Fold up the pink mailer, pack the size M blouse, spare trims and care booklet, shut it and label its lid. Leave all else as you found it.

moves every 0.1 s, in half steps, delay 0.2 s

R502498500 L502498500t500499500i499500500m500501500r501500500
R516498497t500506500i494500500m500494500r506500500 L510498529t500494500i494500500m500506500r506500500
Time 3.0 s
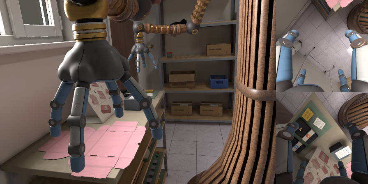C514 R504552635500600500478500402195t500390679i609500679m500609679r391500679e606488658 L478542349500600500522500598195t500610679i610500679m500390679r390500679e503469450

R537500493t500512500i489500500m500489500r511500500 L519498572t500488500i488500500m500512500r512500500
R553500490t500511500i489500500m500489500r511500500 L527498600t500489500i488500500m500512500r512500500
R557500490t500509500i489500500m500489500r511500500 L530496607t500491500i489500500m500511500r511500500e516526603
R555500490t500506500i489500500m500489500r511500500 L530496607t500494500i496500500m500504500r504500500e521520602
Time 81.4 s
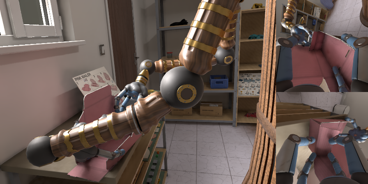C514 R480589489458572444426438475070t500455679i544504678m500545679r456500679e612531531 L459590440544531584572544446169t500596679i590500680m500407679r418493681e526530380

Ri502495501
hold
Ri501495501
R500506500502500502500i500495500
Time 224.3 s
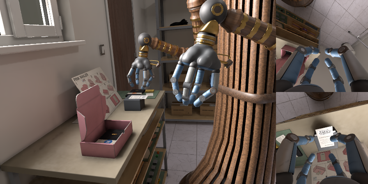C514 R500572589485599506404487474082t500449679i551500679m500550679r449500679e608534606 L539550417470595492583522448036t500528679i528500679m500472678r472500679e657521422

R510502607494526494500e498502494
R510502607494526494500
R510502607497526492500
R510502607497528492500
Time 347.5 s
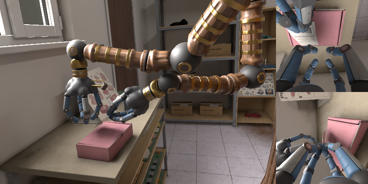C514 R467576464415547525511563423003t500490678i512501678m500512677r488500678e625550480 L437575461495600501540503408047t500534679i533500679m500467679r467500679e541518433

R514526495 L526522528
R516524495 L530526534502500500500
R514524495 L528528532
R512522495 L524530528
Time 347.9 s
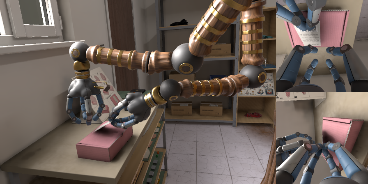C514 R469583463415547526511563423003t500490678i512501678m500512677r488500678e627550481 L441579465495600502540503408047t500534679i533500679m500467679r467500679e544520433

R510518495 L518528521
R506510494 L513526515
L509522509
R502500498 L508520505
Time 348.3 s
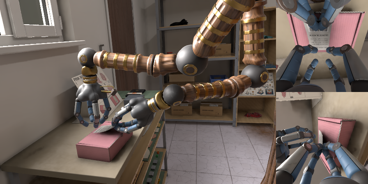C514 R471587462415547526511563423003t500490678i512501678m500512677r488500678e628550481 L445586471495600502540504409047t500534679i533500679m500467679r467500679e547521433

L504518500
L500516498
L500514498
L502514498
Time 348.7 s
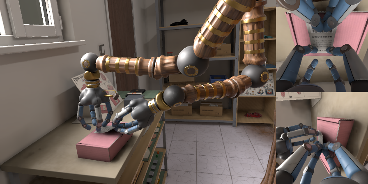C514 R471587462415547525511563423003t500490678i512501678m500512677r488500678e628550481 L446590472495600502540504409047t500534678i533500678m500467679r467500679e547521433

Rt500506497i494498497m500492496r508500495 Lt500500501
Rt500507496i494497497m500491495r509500495 Li501501501
Rt500506496i495497497m500492496r508500495
R500498498t500505497i496498498m500494497r507500496
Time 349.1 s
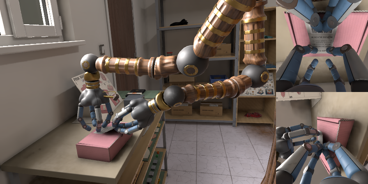C514 R471588462415547526511563423003t500490679i512501678m500512677r488500678e628550481 L446591472495600502540503408047t500533678i533499678m500467679r467500679e546521433

hold
Rt500506497 Lt500501502i502501502
hold
Rt500505497i497498498m500495497r505500497 Li502502502
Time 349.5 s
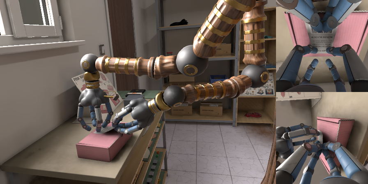C514 R471587462415547526511563423003t500490679i512501678m500512678r488500678e628550481 L446590472496600501540503408047t500533679i533499678m500467679r467500679e546521433

Rt500501499i499499499m500498499r502500499 L500510498
Rt500499500i501500500m500501500r499500500 L500508498t500502501
R502496500t500499500i501500500r499500500
Rt500498500i502500500m500502500r498500500 Li503501501
R508500497t500497500i503500500m500502500r498500500 L502508496
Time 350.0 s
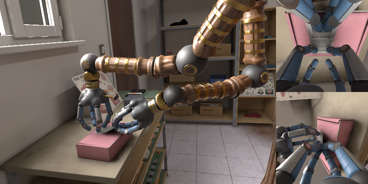C514 R471587462415547525511563423005t500488679i512501678m500513678r487500678e628550481 L446590472496600501540503409047t500534679i533500679m500467679r467500679e546521433

R516502495t500494500i506499500m500505500r496500500 Lt500501500
R525500494i506498500
R531498492t500496500i506498500m499504500r497500500 Li503500501
R533498490m499503501
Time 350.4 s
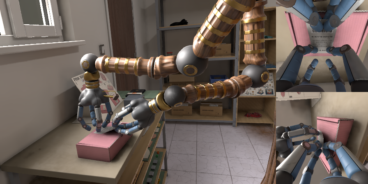C514 R472588462415547525511563423013t500484679i517501679m501517678r484500678e630549481 L446590472496600502540503409047t500534679i533501679m500467679r467500679e546521433

R537496491i501499499m500501501
R543492493i499499498m500499500 Li503499501
R542488495i498500499m500499500r499500500 Li503499501
R528492498m500499500 Li503499501
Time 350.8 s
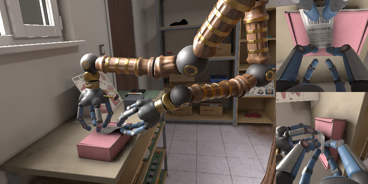C514 R479587460415547525512563423019t500481679i522499679m500520679r482500678e637548482 L446590472496600502540504409047t500533679i534501679m500467679r467500679e546521433

Ri498500500
Ri498500500 Li503499501
hold
Ri499501500
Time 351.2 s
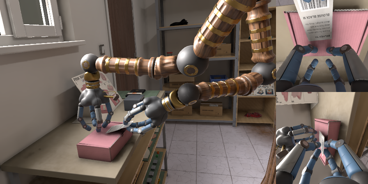C514 R484586460415547525511563423018t500481679i521499678m500519679r481500678e640548482 L446590472495600502540504409047t500533678i534501679m500467679r467500679e546521433

Li503498501
R500498500 L500498498t500502501e500496506
R498500500 L498484498
R496500500t500505500i501500500m500495500r504500500 L498478500t500502501i502499501
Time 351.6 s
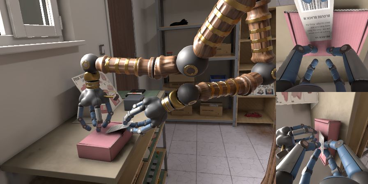C514 R484586460415547525511563423018t500481679i519500678m500519679r481500678e640548482 L446590472495600502540503409047t500533678i534500679m500467679r467500679e547521433

L500484498t500499500i499501500
Rt500505500m500495500r504500500 Li498501500
Rt500505500m500494500r505500500
Rt500505500m500495500
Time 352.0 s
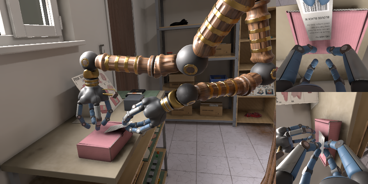C514 R483586460415547525511563423010t500486679i520500678m500515679r484500679e639548482 L445588472495600502540504409048t500535679i536499679m500467679r467500679e547520434

Rt500505500m500494499r505500500
Rt500506499i501500500m500499499r501500499
Rt500503498i496500499m500494497r505500497
Rt500505496i492500496m499490494r509500494
